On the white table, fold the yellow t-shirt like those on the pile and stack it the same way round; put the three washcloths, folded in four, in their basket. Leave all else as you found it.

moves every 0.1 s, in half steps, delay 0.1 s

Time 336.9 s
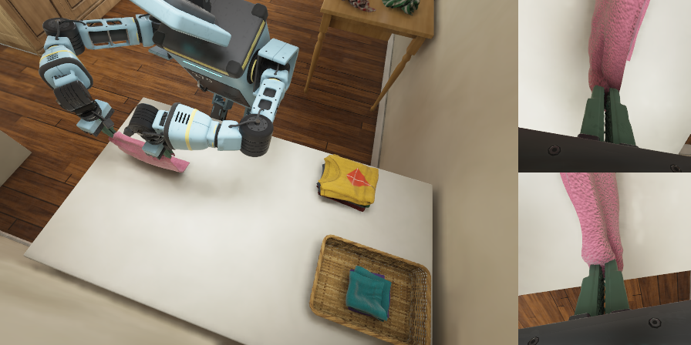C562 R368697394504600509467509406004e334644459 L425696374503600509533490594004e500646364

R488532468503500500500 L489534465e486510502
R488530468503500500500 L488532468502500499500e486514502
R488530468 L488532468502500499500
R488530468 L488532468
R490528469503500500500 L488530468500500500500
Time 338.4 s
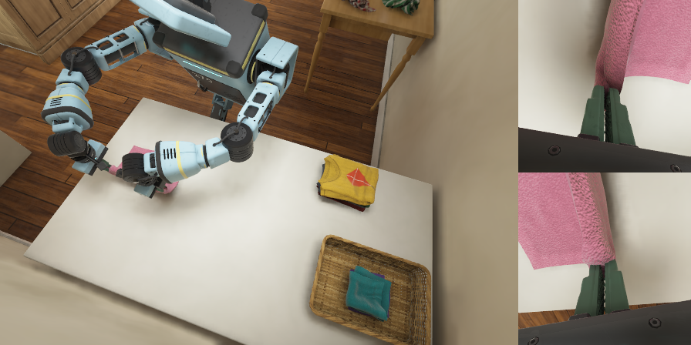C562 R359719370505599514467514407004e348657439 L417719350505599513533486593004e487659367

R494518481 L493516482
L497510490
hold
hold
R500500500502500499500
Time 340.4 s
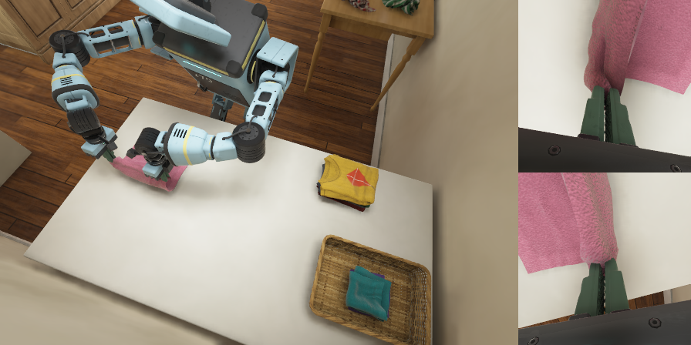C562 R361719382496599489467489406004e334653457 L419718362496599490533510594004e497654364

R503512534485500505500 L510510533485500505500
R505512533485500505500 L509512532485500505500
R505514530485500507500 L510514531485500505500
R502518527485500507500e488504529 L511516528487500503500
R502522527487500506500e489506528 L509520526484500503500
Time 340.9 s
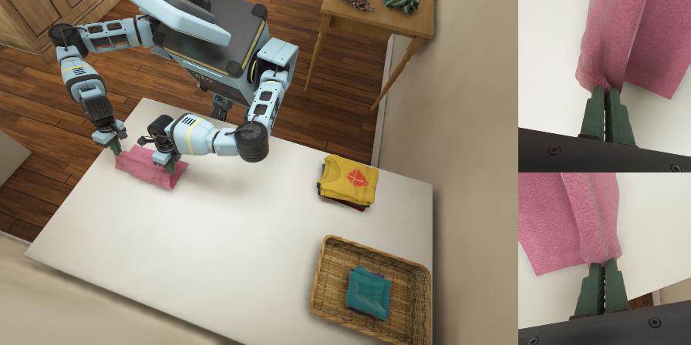C562 R363721391492597476468474409004e328654468 L421721372491597477532525591004e499653364

R502524524487502506500 L508524525484498503500
R501526523487502506500 L507526523487498503500
R503528521487500506500 L510528521487500503500
R503526519487500506500 L510528518487500503500
R502526517487502506500 L507528518487500503500
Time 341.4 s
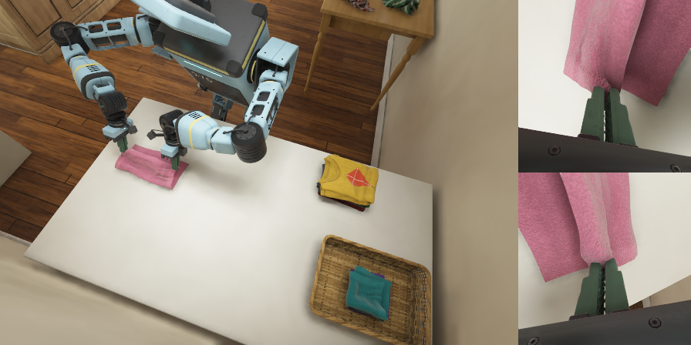C562 R365728397488592464470462413004e325658475 L423727378487593464531538587004e496655364

R500526516488502505500 L506526516486500502500
R500524513488500505500 L506526513487500500500
R499524511491500505500 L506524510489498502500
R498524510491502505500 L508522509491498502500
R499520508491502505500 L507520508491500502500
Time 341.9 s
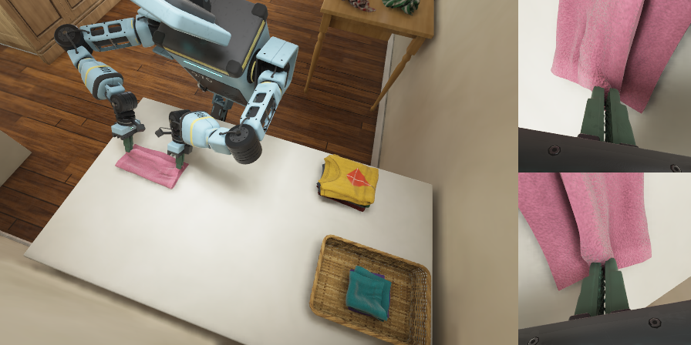C562 R367734402485588454471452417004e324663479 L424734383483587454529549582004e492659365

R498512504 L504514505
R496506501
hold
hold
R497502503 L504502502e496494501
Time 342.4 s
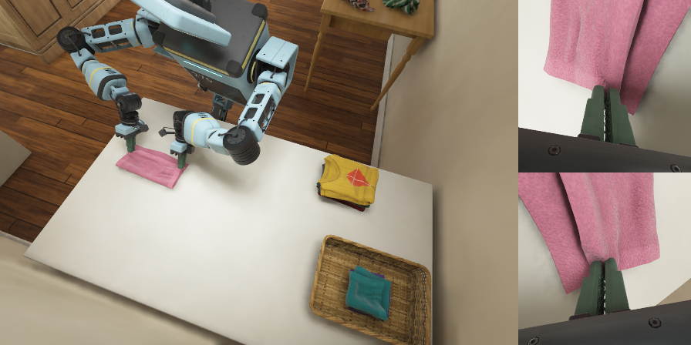C562 R367737403483585451472448419004e324666480 L425736384482585451528552580004e491661366

R498502507 L504504505
R499504511 L504504507
R499504511 L508504509
R499504511 L508504509
R499504511 L505504506
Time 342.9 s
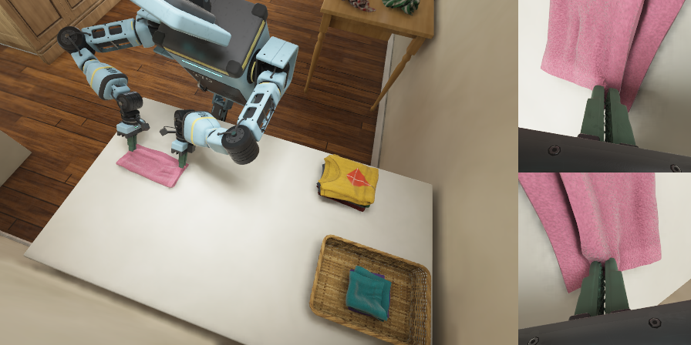C562 R368737405483585451472448419004e324666481 L426737386482585451528552580004e490661366

hold
L503502500
R494502500
hold
R494502500498502501510 L503500497499498498506
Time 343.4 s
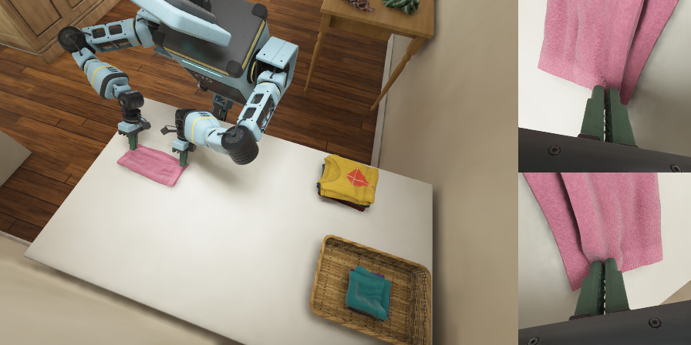C562 R369737406484585451472448419004e323667482 L426737387482585451528552581004e489661366

R496500501498502501506 L503500500
R498498504501500502508 L503498503500500497506
R500498506 L502496506
R501498504500500500506 L502496506500500500506
R502496506e500492500 L501498507
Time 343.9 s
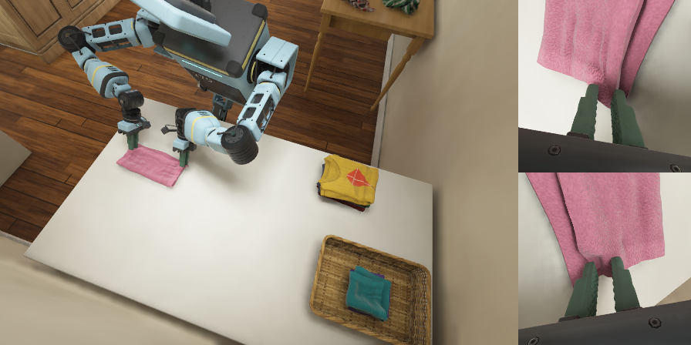C562 R368737407483585451472448419021e323666483 L427737388483585451528552581022e489661366

R502496506500500500506 L500496506500500500506
R502496506 L501496504
R501498504500500500506 L501496504499500498506
R501496504 L502496506
R501496507 L504496507500500500500
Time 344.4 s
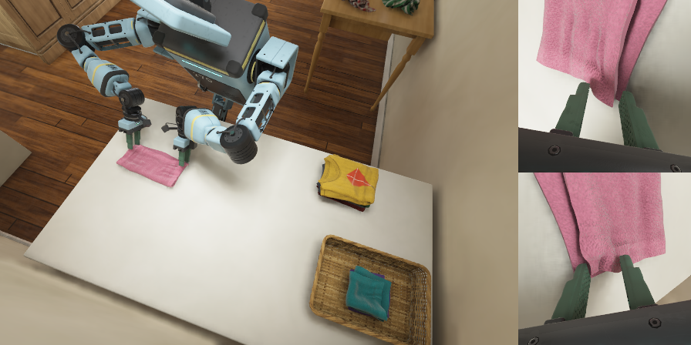C562 R369736409483585450472448420034e323665484 L427736389483585450528552580034e488661367

R505496515 L505496515
R508496522 L507496520
R508494525504500499500 L510494523504500499500
R508490525509500498500 L510490523507500496500
R508482522511500498500 L508482522510500497500
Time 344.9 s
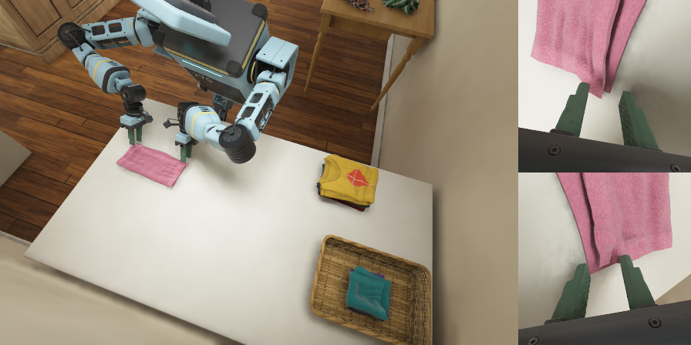C562 R370735414484586452471450419034e323665486 L429734394483586452529550582034e488661367

R508476522513500497500 L507476523513500497500
R506472519515500495500 L506472519515500495500e510480497
R504470517516500494500 L505470515515500493500e510478497
R503470510516500494500 L503468510516500494500e515480495
R502472506515500495500 L502472506515500495500
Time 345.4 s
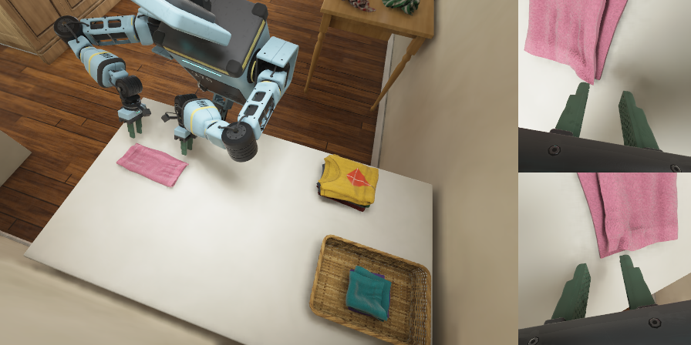C562 R372727419487592464469461413034e322660487 L431727399488592464531538587034e489657366

R503472503515500495500 L503472503515500495500
R500472503515500495500 L501472502513500494500
R500476503515500495500 L501476502512500495500
R500476503513500497500e500478494 L500476503512500495500
R503478503510500497500e503478492 L500478503512500495500
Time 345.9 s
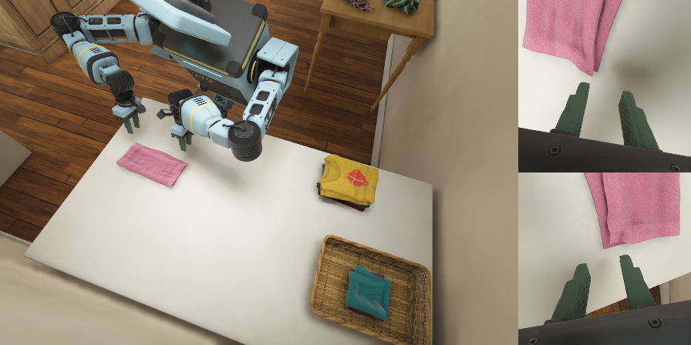C562 R372720420492597476468475409034e323655486 L431720400492597476532526591034e494654365

R503482503509500498500 L500480503510500497500
R500490503506500498500 L501490502
hold
hold
hold
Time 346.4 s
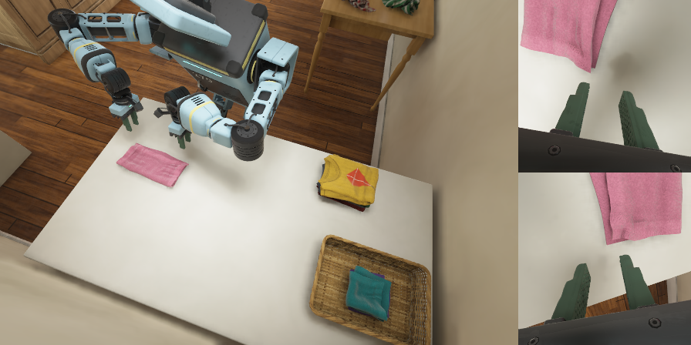C562 R373717420494598481467480408034e323651485 L431716401494598481532520592034e495652365

R499500496502506499500 L510498494501494502500
R497500490502514499500 L518496487501486502500
R495500488503518497500 L521494482503482500500
R495500488503520497503 L523494480503480500500
R494500487503522497500 L524492479501480502500
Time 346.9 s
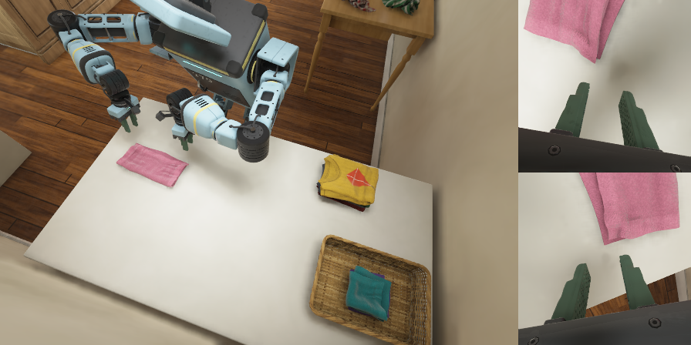C562 R372717418493598484457483411034e323651483 L435715398495598482522519596034e499652364

R494502487503522497500 L527492479501478502500
R492502488502522496500 L529492478504478502500
R494500487503524495500 L529492478504478502500
R494500487505526496500 L527492477503476500500e539490496
R494500487505526496500 L530492474503474500503
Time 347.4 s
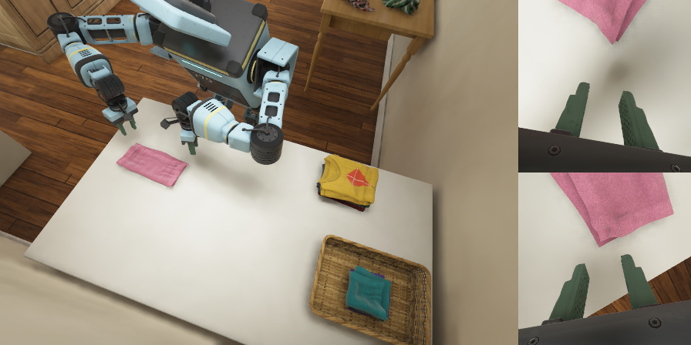C562 R370717415494599488438487422037e324652480 L442713392497599484502516599034e509652362

R494502487505526496500 L532490476504474502500
R495502485503526497503 L532492476504474502500
R495500485502528496500 L533490474501472502500
R494500487503528495500 L535490473503472500500
R494502487505530496500e505494485 L535490473504472502500
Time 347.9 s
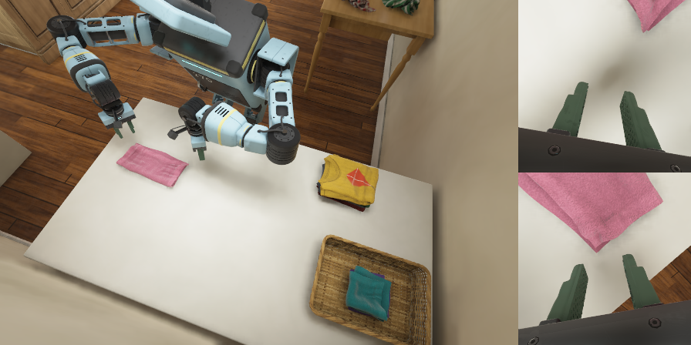C562 R368717411495600493420492440040e325652476 L451710385500599486476513596037e521651362

R494502487505530496500 L533490471504472502500
R495500485505528496500 L535490473504472502500
R494502487503528495500 L533490474503472503500
R495502488503530495503 L535490473504472502500
R495502488503530495500 L535490473503472500500e540490510
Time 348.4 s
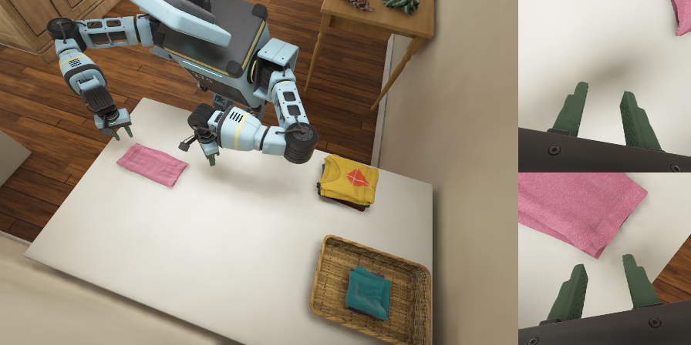C562 R366718407499600499405499468040e327652472 L462707377501600491449508586037e536651364

R497504487502528496500 L533490471503472500500e540494510
R497506487500528497500 L532490473504472502500e539500512
R498510489500528497500 L532490476504472502500
R497512490499528496500 L532490476503472503500
R497516490500528494500 L532492476504474502500
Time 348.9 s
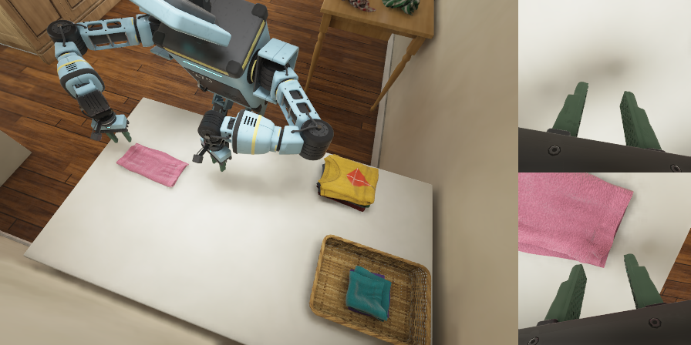C562 R366720404502600500400502492043e327653470 L470705370501600494430505571037e545651366

R497514490499528496500 L529490475503474500503
R497516490500526497500 L527492477503476500500
R498518491500524497500e502500496 L527492477503478500500
R498518491500522497500e502502496 L527492477501478502500
R498516491499522496500 L526492481501478502500
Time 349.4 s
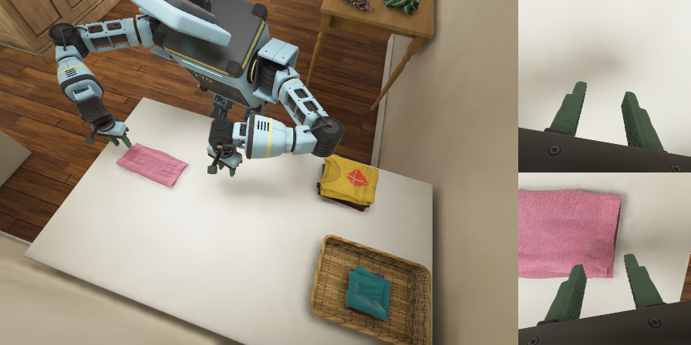C562 R364724401506600498402506519043e327655469 L479702363501600497414502551040e555651371

R499518493499522496500 L524492482504480502500
R499518493499520498500 L523492481504480502500
R499516493499518498500 L521494482501482502500
R498514494500516497500 L518494484501484502500
R497508497500510497500 L511496491500490500500
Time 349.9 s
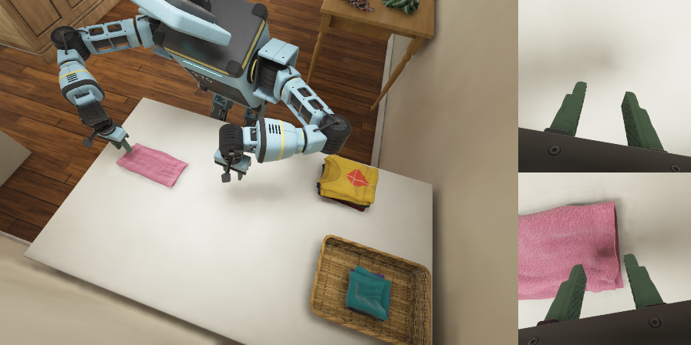C562 R364729399508600497407509535043e327658469 L484701358500600500407500536040e559652373

hold
hold
hold
R500506500
R497512500
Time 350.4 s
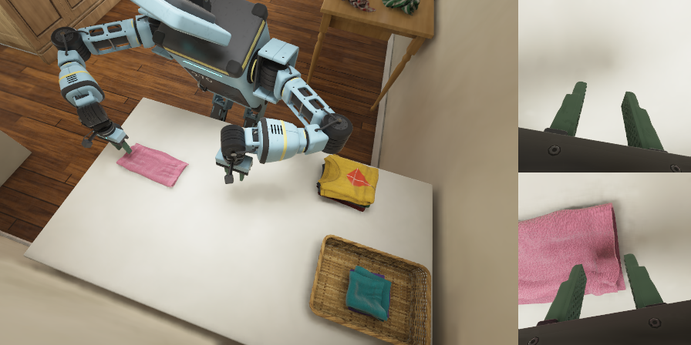C562 R364729399509600496408510538043e327659469 L485700358500600499406500533040e560652374

R496518501500502500500
R496520501
R498522501500502500500
R497522500
R499522498
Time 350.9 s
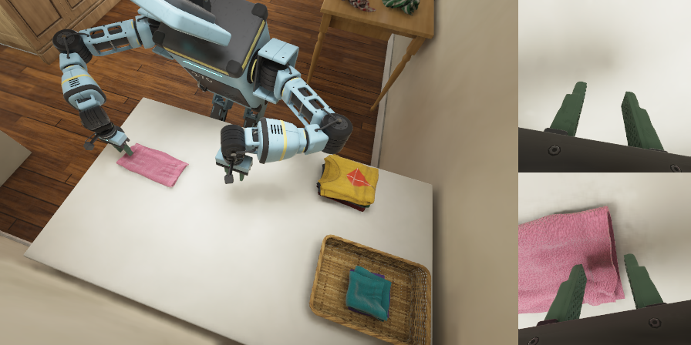C562 R363735399509600496408510539043e327661469 L485700358500600499406500533040e560652373

R500522500500502500500
R500520500
R500518500
R500518500e502500496
R500516500
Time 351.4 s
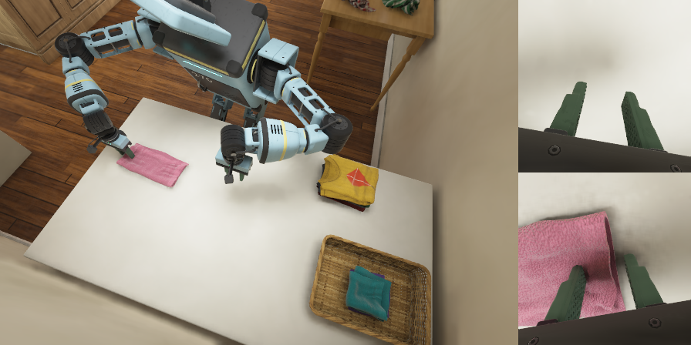C562 R363740399509600496409509540043e328664468 L485700358500600499406500533040e560652373

hold
R498508501
hold
hold
R502508499500500500494
R504508499500500500489
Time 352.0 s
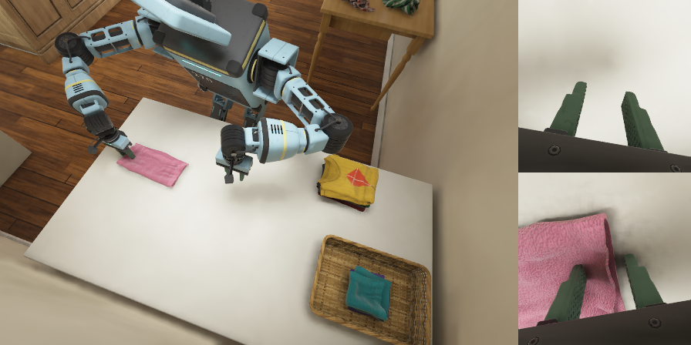C562 R363741399509599496409510539043e328663468 L485700358500600499406500533040e560652373

R504508499502500499500
R503508500500500497494
R504508499
R504508499500500497494
R507508499499500496500
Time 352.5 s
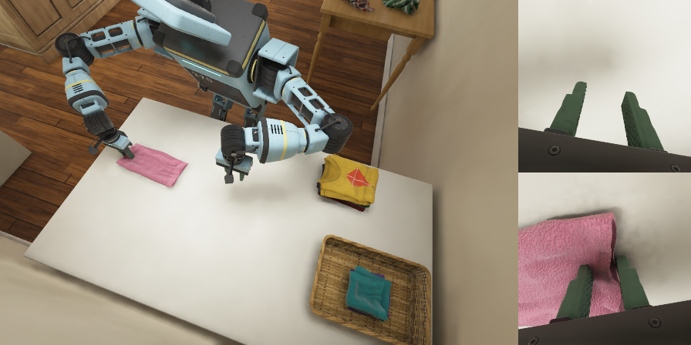C562 R364741398512599494409513539023e328664468 L485700358500600499406500533040e560652373

R506508500498500494494
R507508499499500493500
R506508500498500491494
R507508499497500490500
R506508500497500487493
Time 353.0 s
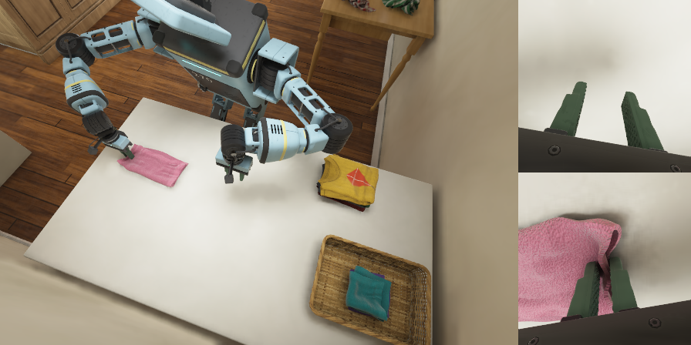C562 R366741398517598492410519539013e327665470 L485700358500600499406500533040e560652373

R506508500498500491494
hold
hold
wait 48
R503502503
R504494502
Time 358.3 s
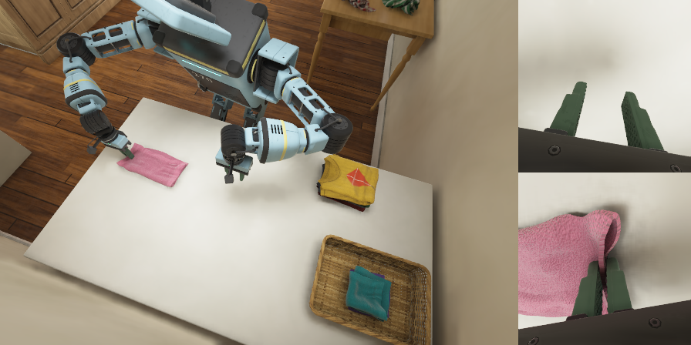C562 R366740397523597489411525538007e327666472 L485700358500600499406500533040e560652373

R506488500
R507480499
R507476496501500502490
R507476496
R509478495501500504500
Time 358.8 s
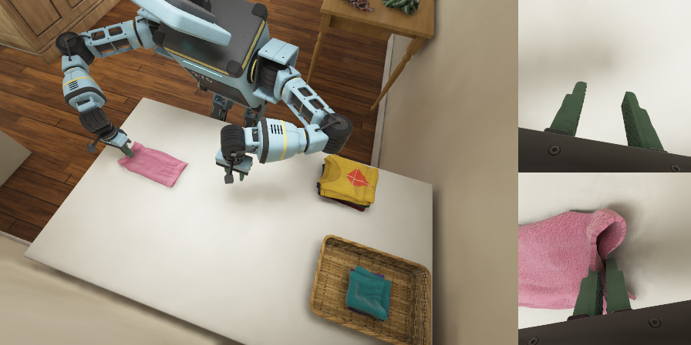C562 R368736397522597490411524539005e327665471 L485700358500600499406500533040e560652373

R512478495502500506500
R515480495502498506500
R516480494502500506500
R513482494502500506500e509480479
R513484494502500506500
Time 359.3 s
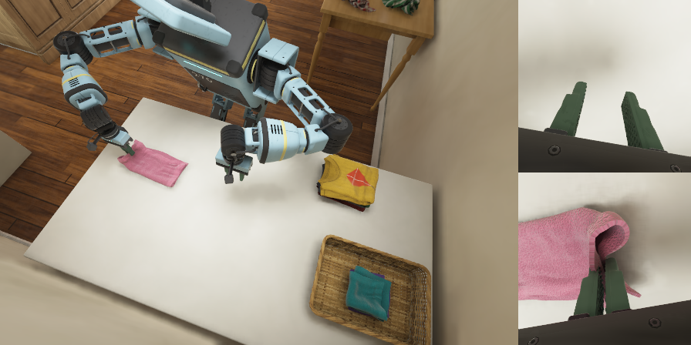C562 R371730396518598492410520539005e328661467 L485700358500600499406500533040e560652373

R515486495502500506500
R515490495502500506500
hold
hold
hold
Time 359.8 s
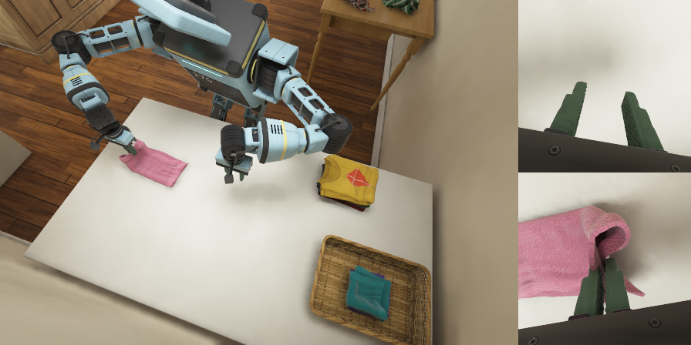C562 R375727394514599494409515539005e330658463 L485700358500600499406500533040e560652373

hold
R500500500
R502498499501500502500
R507490496502500506500
R513484497505500509500
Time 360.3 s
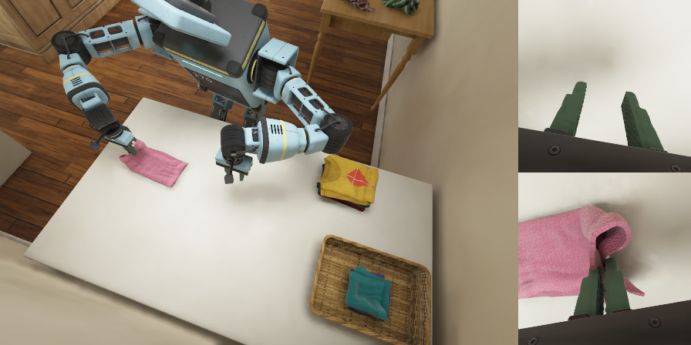C562 R375727394513599494409514539005e330658463 L485700358500600499406500533040e560652373

R517482496503500510500
R518480493505500512500
R519480492506500513500
R520480493506500513500
R522482492506500513500
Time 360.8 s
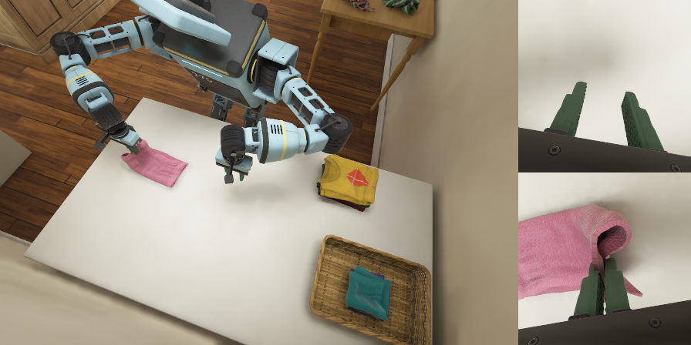C562 R380722392502600499408503539004e335654456 L485700358500600499406500533040e560652373

R523484490506500513500
R523486490506500516500
R526488491506500516500
R528494489506500516500
R528498489507500515500
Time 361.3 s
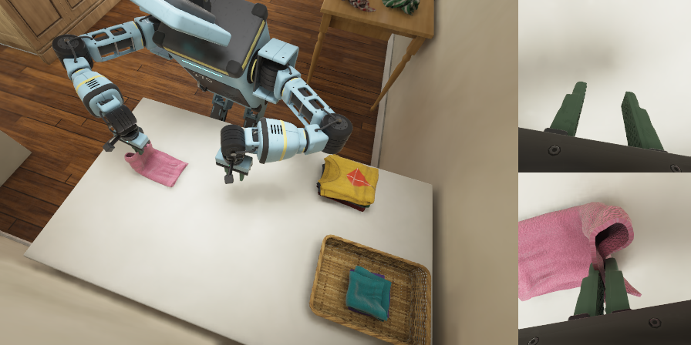C562 R387718390489599505409488539004e343649445 L485700358500600499406500533040e560652373

R531500490507498515500
R532504488505498515500e547492460
R534506487505498515500e550488463
R534506487506498516500e554494462
R534508487506498516500
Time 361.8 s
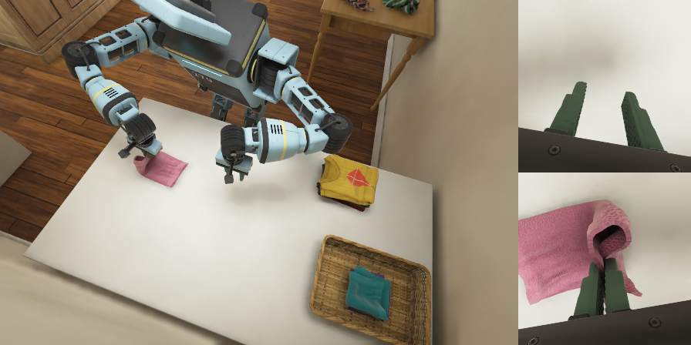C562 R396718386474596510411472537004e358647433 L485700358500600499406500533040e560651374

R535514489507498515500
R534508487505498515500
R531512490505498515500
R528516489506500513500
R528518489505500512500
